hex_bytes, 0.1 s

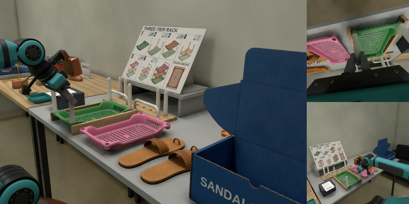R -288 292 965, 44 81 39, -68 2 73, 16. Base. Camera 1195, 0 29 96, 100 -1 0

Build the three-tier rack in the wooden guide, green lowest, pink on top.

8097FE813800800800FFB800800800
